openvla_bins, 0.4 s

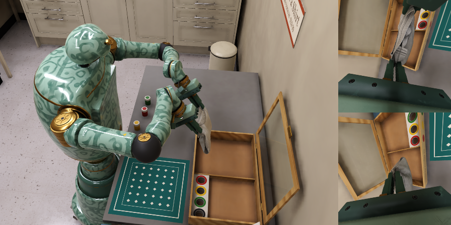R 119 74 1296, 62 64 45, -76 37 53, 6. L 137 -25 1385, 59 76 29, -76 39 52, 7. Base. Camera 1261, -1 -69 -72

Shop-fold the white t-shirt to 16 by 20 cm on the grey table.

128 128 128 128 128 128 10 128 128 128 128 128 128 11 129 173 128
